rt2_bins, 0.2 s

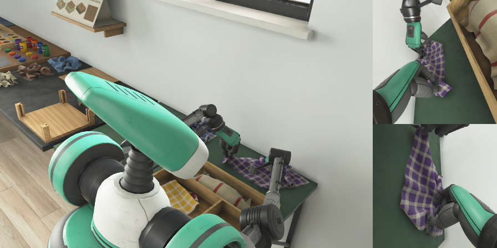R 762 -5 24, 36 -25 -90, 57 82 0, 21, tips 15 22 124, 15 73 126, 6 43 74, -10 40 66, -22 39 60. L 692 191 50, 16 4 -99, -31 95 -1, 0, tips 15 -38 126, 16 -52 126, 6 -45 63, -10 -43 56, -22 -42 51. Base. Camera -265 -458 888, 62 59 -52, 70 -71 5

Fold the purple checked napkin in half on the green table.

0 123 130 140 134 137 136 201 128 128 128 128 128 128 128 128 128 128 128 128 128 128 128 128 128 128 128 128 128 254 128 128 128 128 128 128 128 128 128 128 128 128 128 128 128 128 128 128
